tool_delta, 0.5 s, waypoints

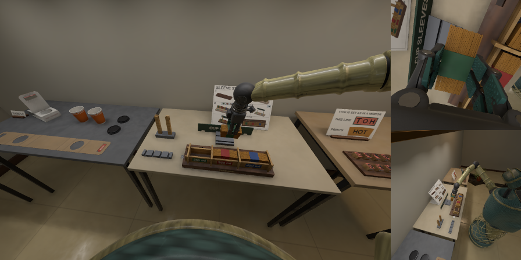R 200 459 542, 2 97 23, -9 23 -97, 48. Base. Camera 1443, 0 66 75, 100 0 0

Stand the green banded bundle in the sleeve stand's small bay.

R349591481474511502496 B500500500
